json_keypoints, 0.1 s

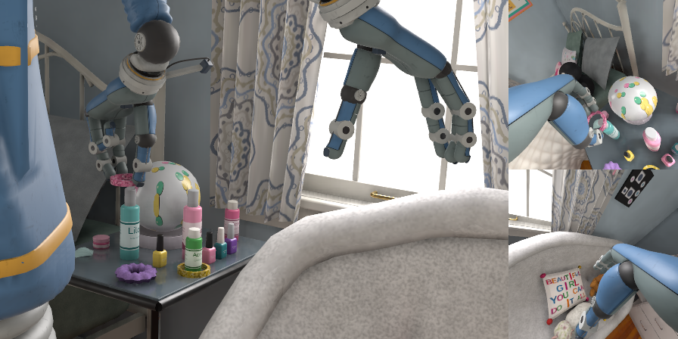R 667 94 352, 0 0 -100, 100 0 0, 154, tips 26 -17 196, 37 167 199, 7 168 200, -22 168 194. L 313 633 193, 3 1 -100, 51 -86 1, 54, tips 26 -33 198, 42 -113 199, 11 -113 199, -19 -69 90. Camera 156 -1087 585, 24 95 -22, 97 -23 5
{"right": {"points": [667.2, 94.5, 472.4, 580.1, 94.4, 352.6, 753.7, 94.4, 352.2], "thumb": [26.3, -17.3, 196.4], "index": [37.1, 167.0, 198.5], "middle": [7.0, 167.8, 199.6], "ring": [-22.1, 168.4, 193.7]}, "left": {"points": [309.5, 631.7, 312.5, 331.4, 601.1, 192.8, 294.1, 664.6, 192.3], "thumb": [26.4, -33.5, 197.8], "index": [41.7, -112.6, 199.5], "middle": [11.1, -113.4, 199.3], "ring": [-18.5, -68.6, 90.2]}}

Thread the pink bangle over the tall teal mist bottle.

{"right": {"points": [667.0, 94.6, 472.5, 579.9, 94.4, 352.7, 753.5, 94.4, 352.3]}, "left": {"points": [317.6, 638.7, 310.2, 336.2, 615.6, 190.3, 306.5, 666.7, 190.4], "thumb": [27.2, -39.2, 197.4], "index": [41.8, -109.4, 199.1], "middle": [11.1, -112.1, 198.6], "ring": [-18.5, -68.7, 90.2]}}
